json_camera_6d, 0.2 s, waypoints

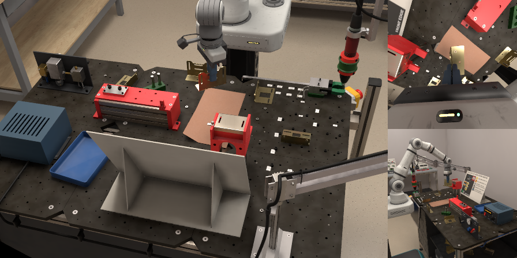R 57 -163 1478, 5 72 69, -38 -62 68, 1. Camera 1125, -6 -73 -68
{"arm": {"position": [0.057, -0.163, 1.478], "rotation": [-0.924, 0.299, -0.240, -0.379, -0.624, 0.683], "gripper": 0.001}}

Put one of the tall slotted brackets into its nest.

{"arm": {"position": [0.117, -0.152, 1.461], "rotation": [-0.962, 0.225, -0.152, -0.265, -0.653, 0.709], "gripper": 0.000}}
